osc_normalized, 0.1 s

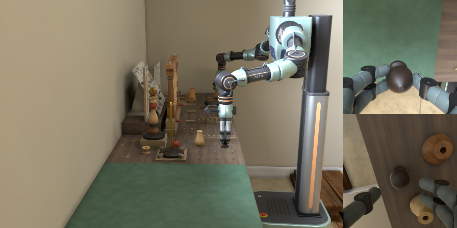R 398 -669 80, 0 0 -100, 99 -12 0, 51, tips 0 -35 145, 12 34 147, -12 34 147. L 381 678 159, 0 0 -100, 0 -100 0, 26, tips 0 23 145, 12 -20 146, -12 -20 146. Base. Camera 402 2225 681, 12 -96 -26, -99 -12 -1

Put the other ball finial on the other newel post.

[0.003, 0.007, -0.033, 0.000, 0.000, 0.000, 0.18, 0.000, 0.000, 0.000, 0.000, 0.000, 0.000, 0.000, 0.000, 0.000, 0.000, 0.000, 0.000, 0.000, 0.000, 0.000, 0.83, 0.000, 0.000, 0.000, 0.000, 0.000, 0.000, 0.000, 0.000, 0.000, 0.000, 0.000, 0.000]
